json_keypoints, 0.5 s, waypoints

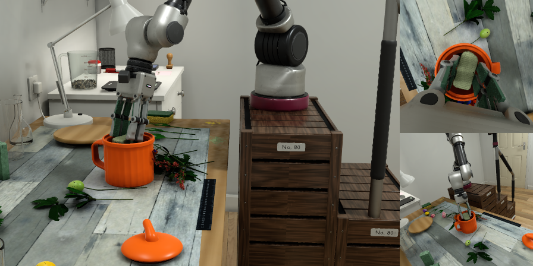R 658 343 876, 16 27 -95, 84 -54 -1, 40. Camera 396 1659 1220, 6 -97 -25, -100 -7 0
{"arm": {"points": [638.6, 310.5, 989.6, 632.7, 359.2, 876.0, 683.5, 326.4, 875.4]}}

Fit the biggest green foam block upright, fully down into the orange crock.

{"arm": {"points": [638.0, 310.6, 978.1, 621.2, 366.5, 864.7, 693.9, 319.6, 863.8]}}
